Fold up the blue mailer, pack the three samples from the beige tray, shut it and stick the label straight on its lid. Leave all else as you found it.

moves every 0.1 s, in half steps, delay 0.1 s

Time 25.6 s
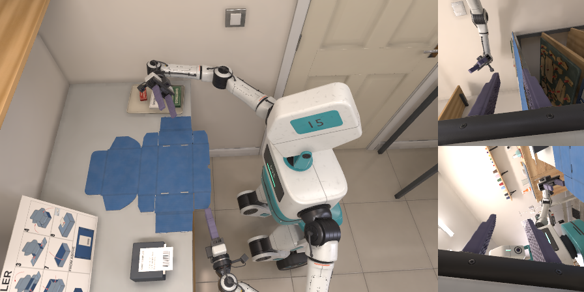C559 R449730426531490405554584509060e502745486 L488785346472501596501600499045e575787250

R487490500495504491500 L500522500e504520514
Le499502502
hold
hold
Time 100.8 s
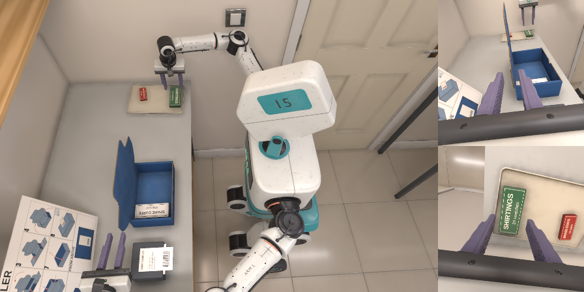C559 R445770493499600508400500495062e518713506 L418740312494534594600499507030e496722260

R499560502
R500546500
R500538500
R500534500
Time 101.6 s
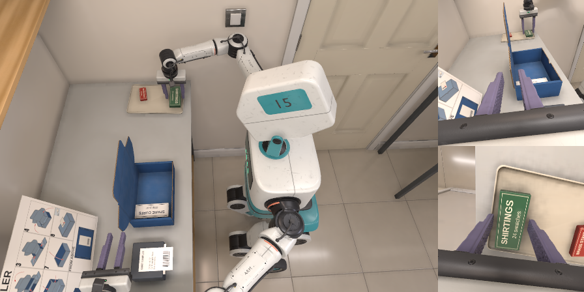C559 R445786493500600508400500496069e518718507 L418740312494534594600500507030e496722260

hold
hold
hold
hold
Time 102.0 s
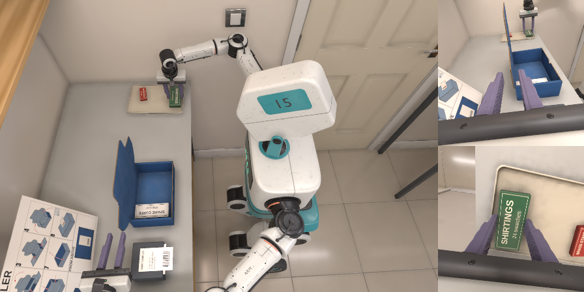C559 R445786493500600508400500496054e518718507 L418740312494534594600499507030e496722260

hold
R502458491500496500492
R501422480500490500500e499472494
R500432462500478500500
R503464446501470498500
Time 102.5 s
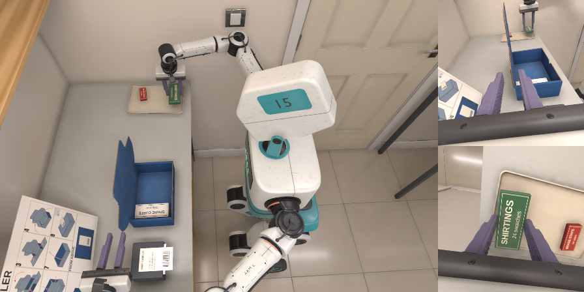C559 R445776490498600508401499490054e518715507 L418740312494534594600500507030e496722260

R503482438501466498500
R503488438500464500500
R503488438499464502500
R502488437497464500500
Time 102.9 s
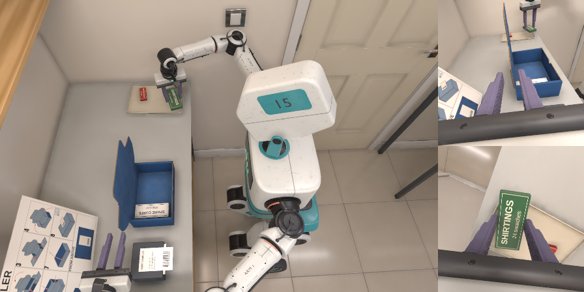C559 R446772476497600509407500464054e515712505 L418740312494534594600499507030e496722260

R503488436498464499500
R504488437500464500500
R503486438500464500500e480482484
R503488438498464499500e479478481
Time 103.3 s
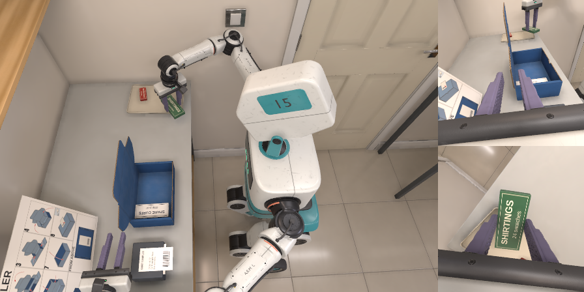C559 R447768461494600507423500436054e510709501 L418740312494534594600500507030e496722260

R502488437500466500500
R503488438500466500500
R504488437498464499500
R504488437498464499500
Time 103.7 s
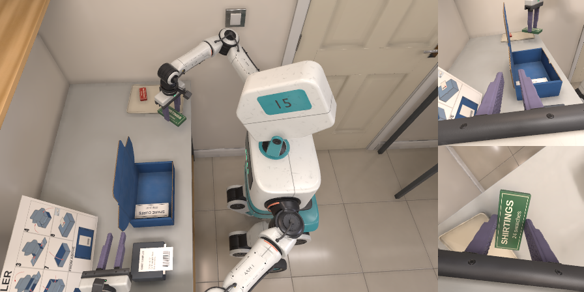C559 R448766449493600506440500420054e506706498 L418740312494534594600499507030e496723260

R503488438500464500500
R503486436499464502500
R499488428499466502500e469478465
R494492418500468500500e462474454
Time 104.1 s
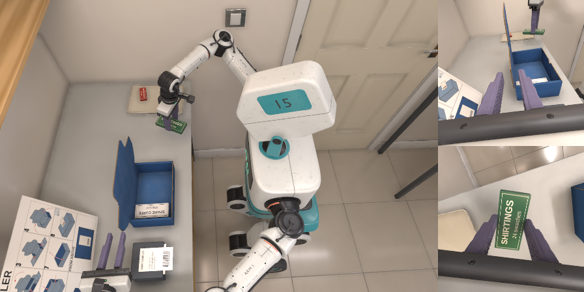C559 R448763434492600503465500406054e501703492 L418740312494534594600499507030e496723260

R489496409500474500500e454478442
R484500402498480499500e450484432
R479500401497484500500
R478500400499486502500
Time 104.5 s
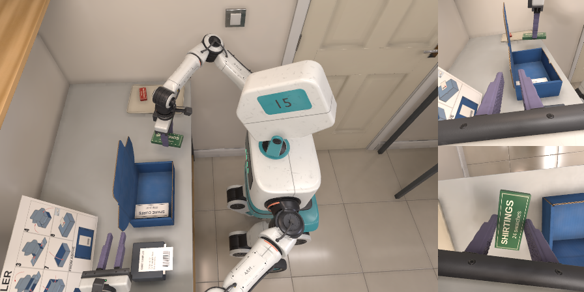C559 R445763414492600502483500402054e490698479 L418740312494534594600499507030e496722260

R478500400499486502500
R478500400499486502500
R479502401499486502500e469496411
R479502401499486502500e475498410
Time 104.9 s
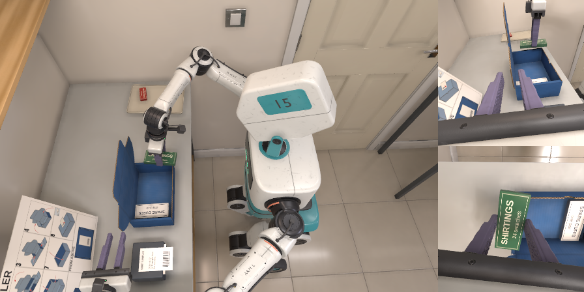C559 R440763388492600501495500400054e479697455 L418740312494534594600499507030e496723260

R478502400499486502500e478504406
R477506404499486502500
R472528423499490502500
R467548448499492502500
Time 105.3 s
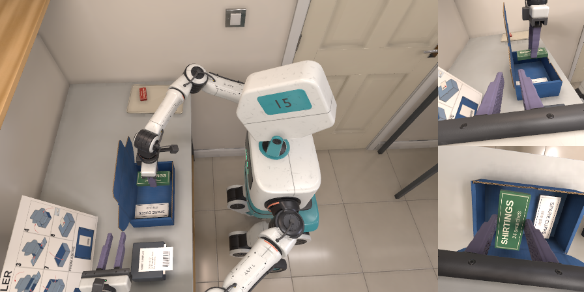C559 R435766368492600500505500400054e475700435 L418740312494534594600500507030e496722260

R477536474
hold
hold
hold
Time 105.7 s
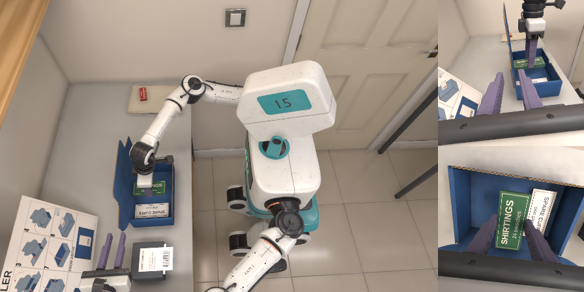C559 R433771364492600499507500400054e474703431 L418740312494534594600500507030e496722260

hold
R499500502
R499520502
R499558502
R499574502
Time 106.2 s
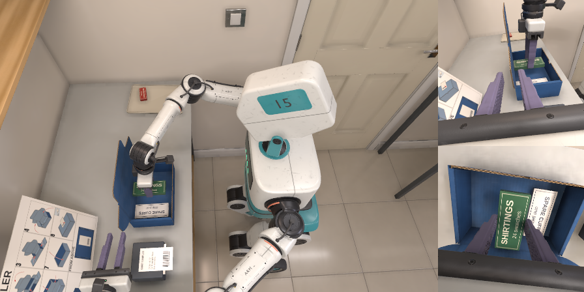C559 R432772365491600499507500400054e473704432 L418740312494534594600500507030e496723260

R500564503
R502540501
R502518501
hold
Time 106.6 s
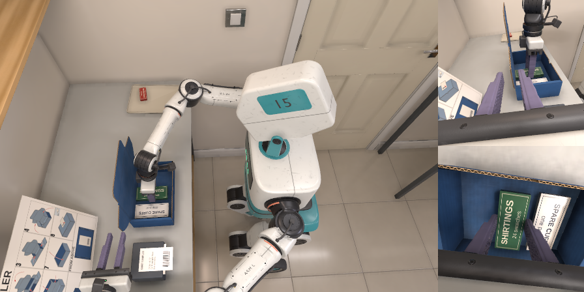C559 R432786365492600499507500400054e471710432 L418740312494534594600499507030e496723260

hold
hold
R498498499500500500510
R498498499500500500509
hold
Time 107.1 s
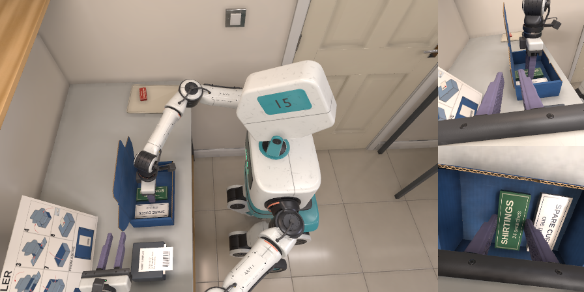C559 R432786365491600499507500400054e471710432 L418740312494534594600499507030e496723260

hold
hold
hold
R500478500
R502436501
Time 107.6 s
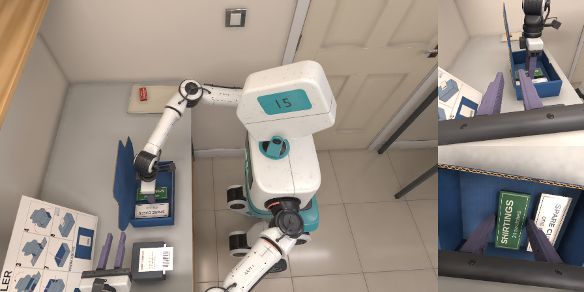C559 R432786365492600499507500400063e471710432 L418740312494534594600499507030e496723260

R506408505
R517404508500502500500e518448507
R516426531502504501500
R510460567502508501500
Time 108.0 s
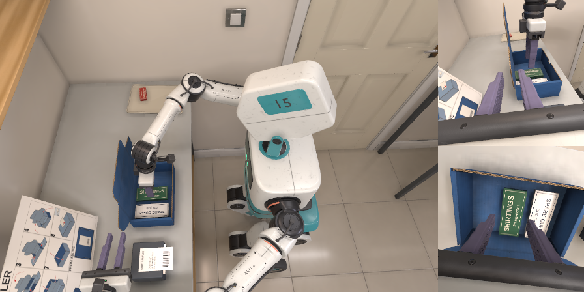C559 R434769366491600499506499400063e474701434 L418740312494534594600499507030e496723260

R503486595502512501500
R500496602502514501500
R501498601503514500500
R501498601504512501500e525494577
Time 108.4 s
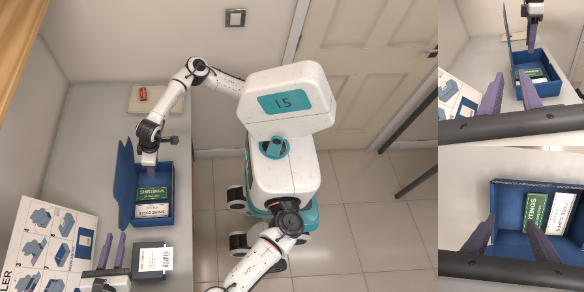C559 R435763384489599501498500400063e477697450 L418740312494534594600499507030e496723260

R501498601503512503500e530494575
R501498601502514501500e531500573
R501498601503514500500
R500500602504514501500
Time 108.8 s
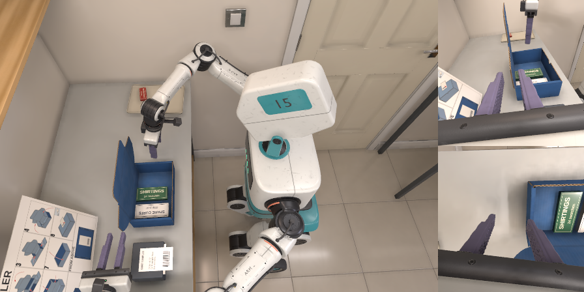C559 R435763410488599503486502401063e486697472 L418740312494534594600500507030e496722260

R495500602503516503500
R488502598503522503500
R479504591505528504500e526506534
R472508580506532505500e518502519
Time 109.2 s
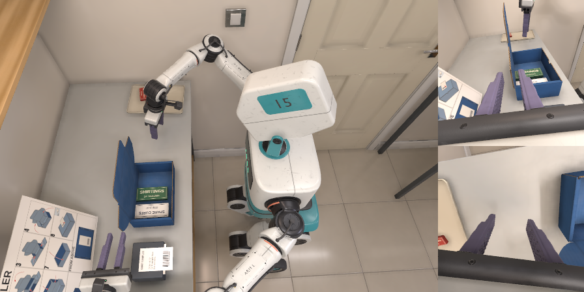C559 R434763429487599506475503403063e491700482 L418740312494534594600500507030e496722260

R468508575508534506500
R468508572507534508500
R468508572505534507500
R468508572505534507500
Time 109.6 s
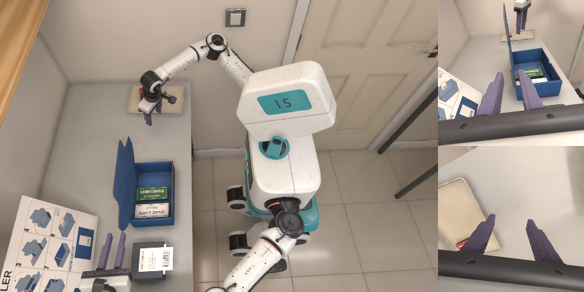C559 R427764446485598514451505413063e494701486 L418740312494534594600499507030e496723260

R468510572505534507500
R466510571505534507500
R468508572505534507500
R469508570507534508500e492500494
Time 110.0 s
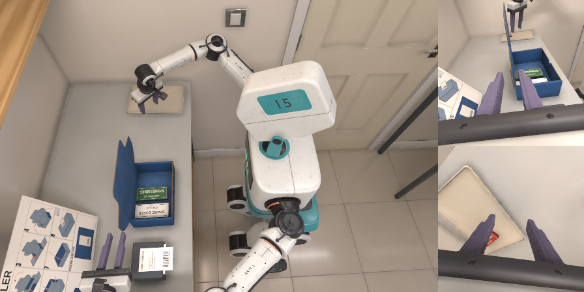C559 R420766462485597521429505429063e494704487 L418740312494534594600500507030e496723260

R468508572507534508500
R468506572505534507500
R469508570506534505500
R469508570508534506500
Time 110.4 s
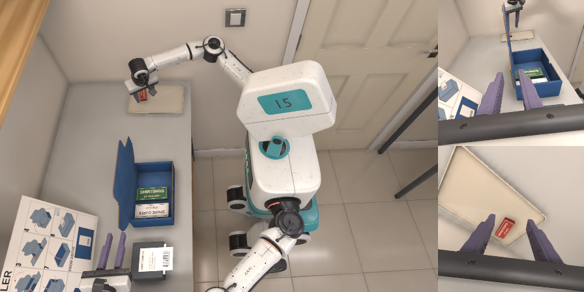C559 R413768478488595528413503451063e492705485 L418740312494534594600500507030e496722260

R469508570507534508500
R471508571505534507500
R477506554505526507500
R488502524
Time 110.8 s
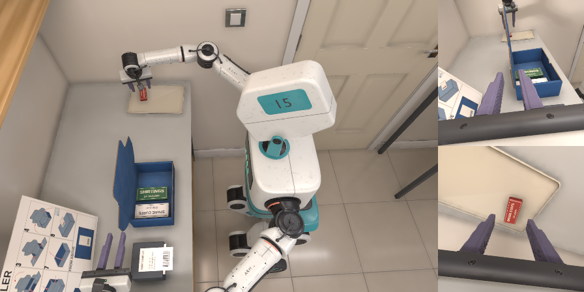C559 R406770494493593535403501476063e486708479 L418740312494534594600500507030e496722260

hold
hold
R500500500500500500500
hold
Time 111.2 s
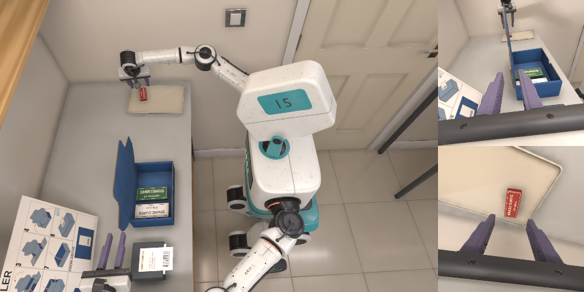C559 R405770497493593537402500481063e485709478 L418740312494534594600500507030e496722260

hold
R500532500500500500483
R501560498
R503560500
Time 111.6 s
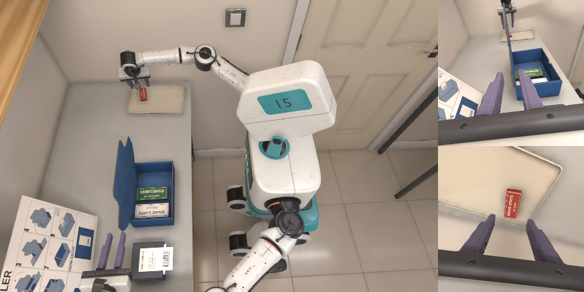C559 R405775497493593537402500481063e485712479 L418740312494534594600500507030e496722260

R500544500
R500538500
R500534500
R500520500
